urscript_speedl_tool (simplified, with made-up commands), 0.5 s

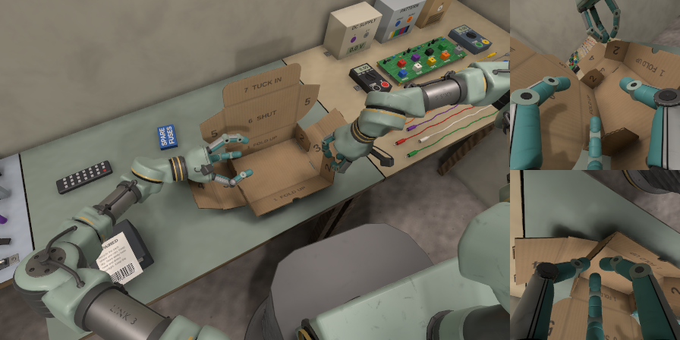R 215 658 441, -16 97 19, -90 -6 -43, 16, tips 0 -16 145, 13 8 145, -14 8 145. L -29 646 438, 92 18 35, 31 24 -92, 77, tips 0 46 146, 40 -23 147, -40 -23 147. Base. Camera 763, 1 85 52, 100 -1 0

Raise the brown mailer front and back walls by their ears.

right: speedl(in_tool([0.003, -0.006, 0.044, 0.00, 0.00, 0.00]), a=5)
right: rq_move(245)
right: set_thumb([0.000, 0.001, 0.003])
right: set_index([-0.007, -0.004, 0.004])
right: set_middle([0.007, -0.005, 0.004])
left: speedl(in_tool([0.000, 0.000, 0.000, 0.00, 0.00, 0.00]), a=5)
left: rq_move(94)
left: set_thumb([0.000, 0.000, 0.000])
left: set_index([0.000, 0.000, 0.000])
left: set_middle([0.000, -0.002, 0.000])
set_base([0.000, 0.000, 0.000])
